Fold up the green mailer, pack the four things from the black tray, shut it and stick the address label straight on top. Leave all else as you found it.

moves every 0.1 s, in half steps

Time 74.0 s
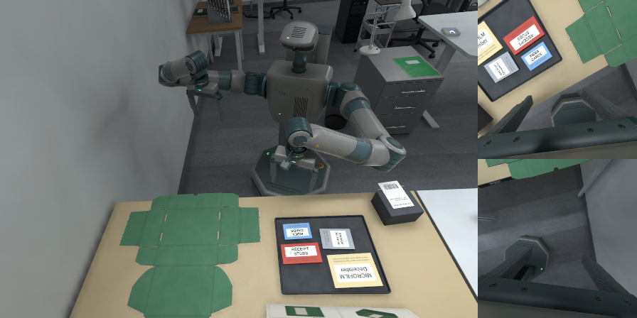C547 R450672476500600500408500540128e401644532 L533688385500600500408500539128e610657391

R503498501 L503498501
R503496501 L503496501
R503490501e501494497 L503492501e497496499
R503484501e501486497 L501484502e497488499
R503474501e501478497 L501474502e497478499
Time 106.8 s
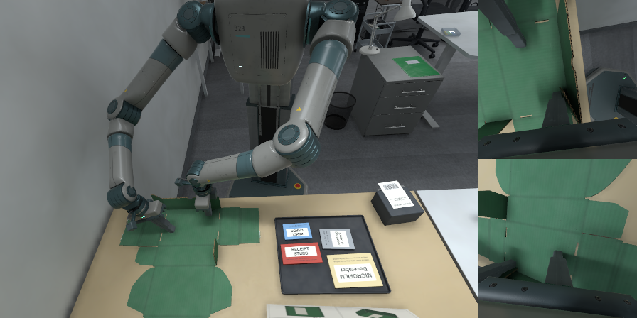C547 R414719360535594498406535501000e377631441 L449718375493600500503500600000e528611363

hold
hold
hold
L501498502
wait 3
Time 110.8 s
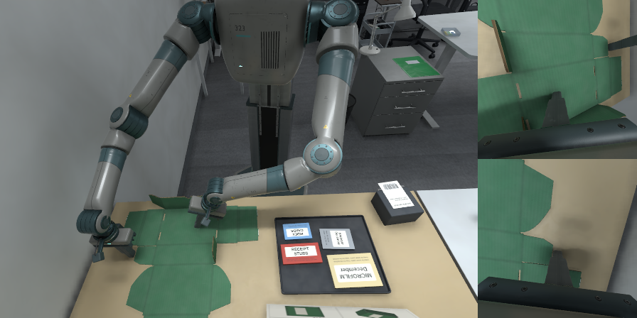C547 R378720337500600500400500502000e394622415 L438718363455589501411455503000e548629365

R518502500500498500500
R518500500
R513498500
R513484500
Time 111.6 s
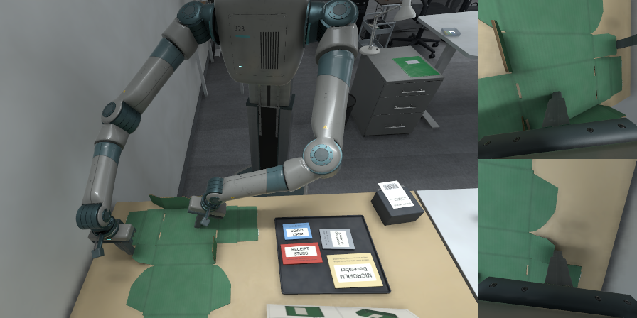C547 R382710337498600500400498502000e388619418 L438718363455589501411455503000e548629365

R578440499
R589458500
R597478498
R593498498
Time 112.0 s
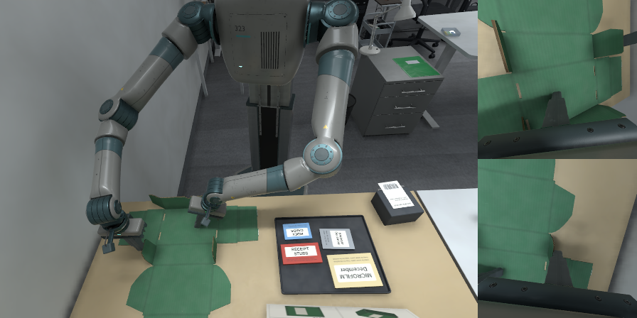C547 R395704337499600500400499501000e386617419 L438718363455589501411455503000e548629365

R586512497
R576530500
R567546500
R554554500
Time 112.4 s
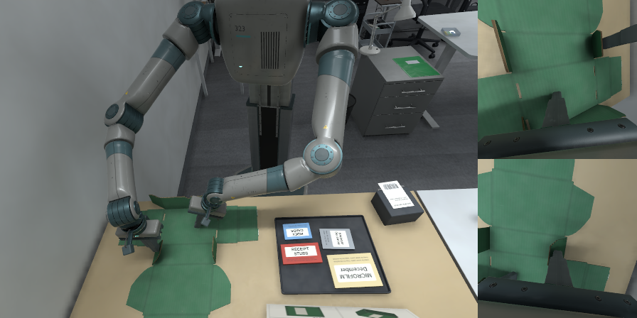C547 R408708337500600500400500501000e389621418 L438718363455589501411455503000e548629365

R542556499e532524488
R527550500
R516542501
R507526501
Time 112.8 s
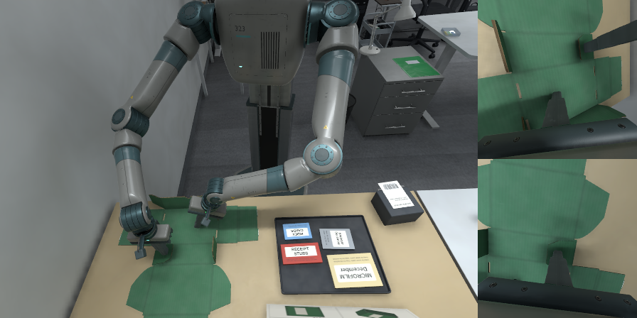C547 R412716337500600500400500501000e394624416 L438718363455589501411455503000e548629365

hold
hold
hold
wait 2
R499502498
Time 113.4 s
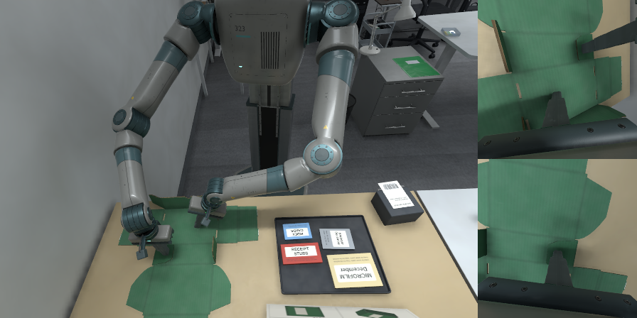C547 R412717337500600500400500501000e394625416 L438718363455589501411455503000e548629365

R498504496
hold
hold
hold
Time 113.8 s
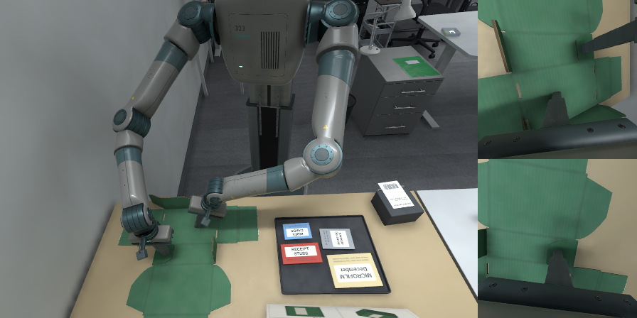C547 R412717337500600500400500501000e395625416 L438718363455589501411455503000e548629365

R496504497500500500540
R496504497500500500540
R504506498499500498540
R509508500500500500530
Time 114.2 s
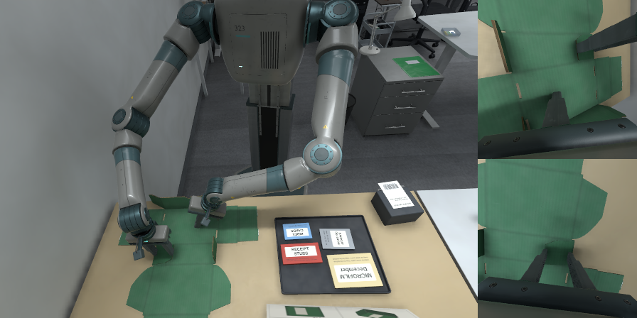C547 R411716337500600500400500501053e395625416 L438718363455589501411455503000e548629365

hold
hold
R497500499
R478492496
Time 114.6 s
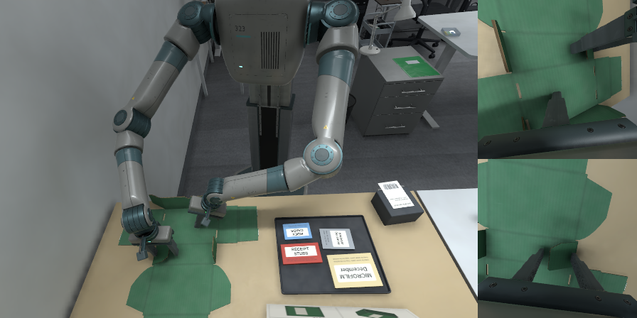C547 R412717336499600500400499501070e395625416 L438718363455589501411455503000e548629365

R453484490
R434478484
R431476483
R447482489
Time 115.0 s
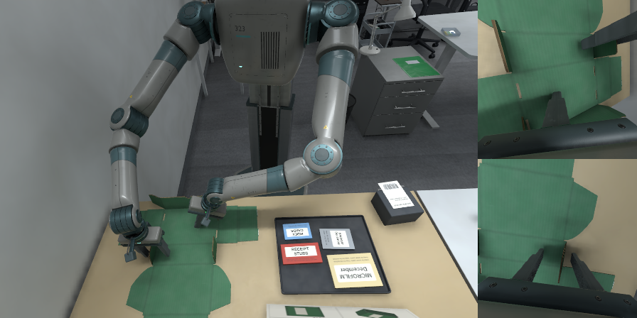C547 R404714335500600500400500501070e394623415 L438718363455589501411455503000e548629365

hold
R487496497
R495498498
hold
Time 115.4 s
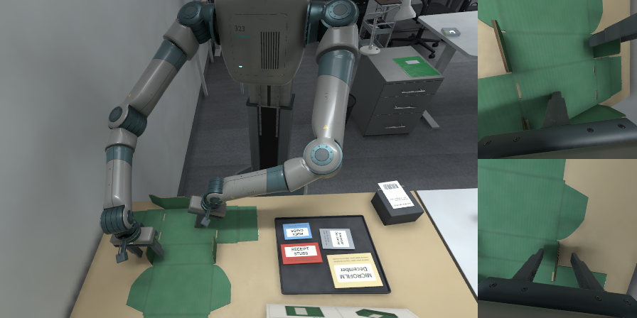C547 R400713334500600500400500501070e393622415 L438718363455589501411455503000e548629365

hold
R500502500500500500460
R500502500500500500460
R500502500500500500460
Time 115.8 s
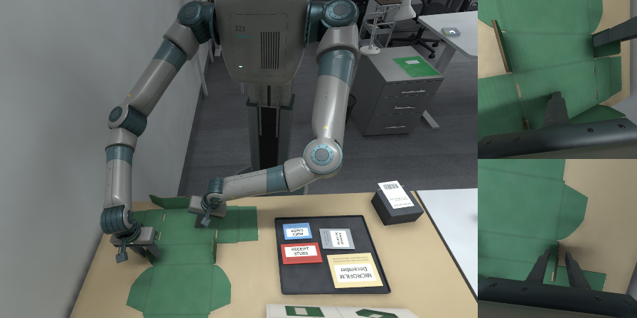C547 R400713334500600500400500501030e393622415 L438718363455589501411455503000e548629365

R497500499500500500460
hold
hold
R498500501495500498500
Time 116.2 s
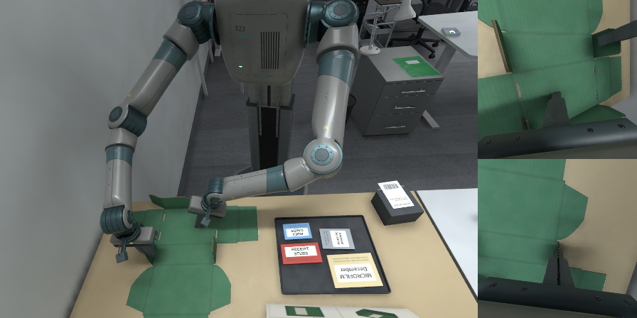C547 R400713334500600500400500501002e393622415 L438718363455589501411455503000e548629365

R497494504480500501500
R497490508465500502500
R497486513455500500500
R496486515451500500500e418512609
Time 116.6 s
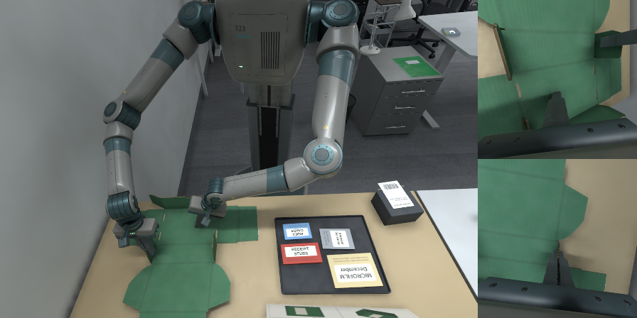C547 R400711335499598482400499501002e384623425 L438718363455589501411455503000e548629365

R496486515450500498500
R497488517451500500500
R498488519455500500500
R498490523462500501500
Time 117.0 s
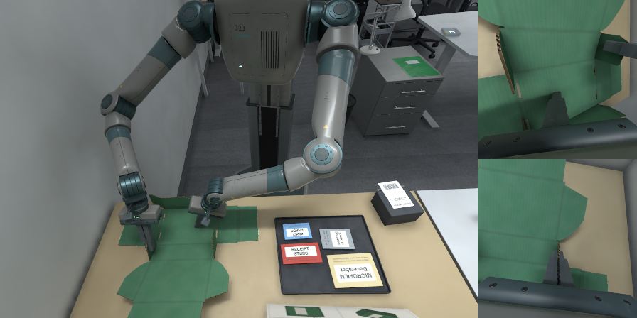C547 R400709338499590456400500501002e373626442 L438718363455589501411455503000e548629365

R499494530
R499498538
R502506548
R506514555
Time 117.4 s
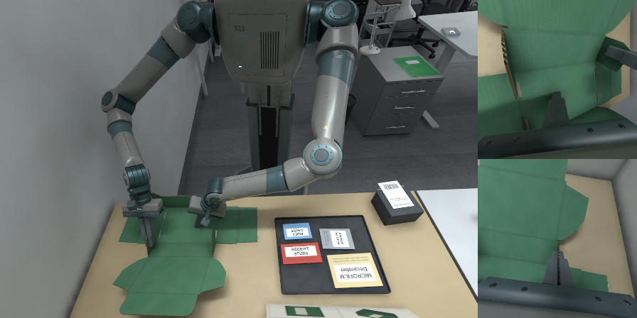C547 R399708342498585448400499503003e370628452 L438718364455589502411455503000e548629365

R507524562
R509536563
R508548561
R507560559
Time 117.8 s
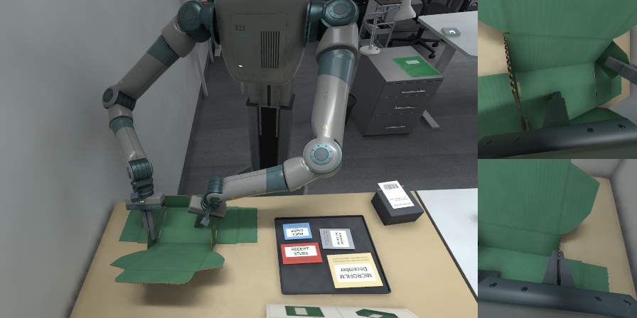C547 R400709348498584446400500503002e368628458 L438718364455589501411454503000e548629365

R507568555
R506572548
R506560533507498501500
hold
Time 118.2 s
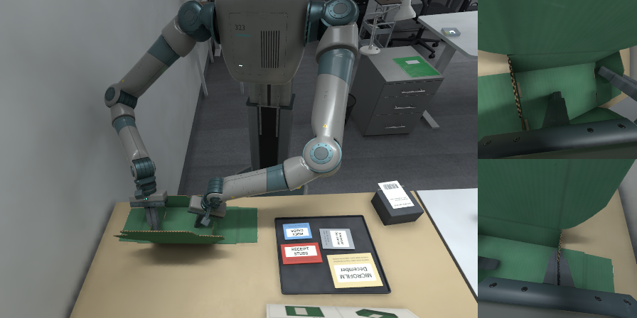C547 R400714354499584446400500502003e367629463 L438718364454589501411454503000e547629366

hold
hold
hold
hold
